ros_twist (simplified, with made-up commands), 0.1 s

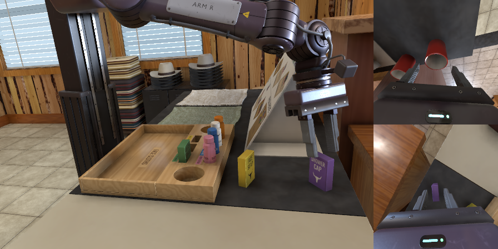R 663 -110 85, 20 -17 -97, -63 -78 1, 40. L 448 617 111, 34 -3 -94, 8 100 0, 84. Base. Camera 725 -691 341, -51 80 -33, 86 51 -9

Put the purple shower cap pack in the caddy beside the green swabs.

right_twist: {linear: {x: 0.003, y: 0.003, z: -0.080}, angular: {x: 0.00, y: 0.00, z: 0.00}}
right_gripper: {position: 0.040}
left_twist: {linear: {x: 0.000, y: 0.000, z: 0.000}, angular: {x: 0.00, y: 0.00, z: 0.00}}
left_gripper: {position: 0.084}
cmd_vel: {linear: {x: 0.000, y: 0.000}, angular: {z: 0.00}}
